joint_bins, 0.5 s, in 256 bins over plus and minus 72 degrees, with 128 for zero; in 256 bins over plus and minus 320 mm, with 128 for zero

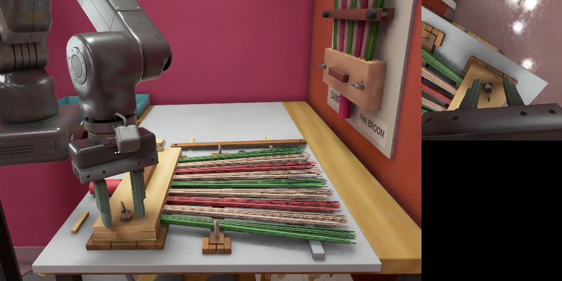R joints 54 55 77 0 47 12, 335 -492 71, 0 -1 -100, -91 -42 0, 40. Torso joints 508. Base. Camera 406 -969 349, 13 93 -34, 99 -15 -4

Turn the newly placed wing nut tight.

133 126 133 128 126 116 92 128 128 128 128
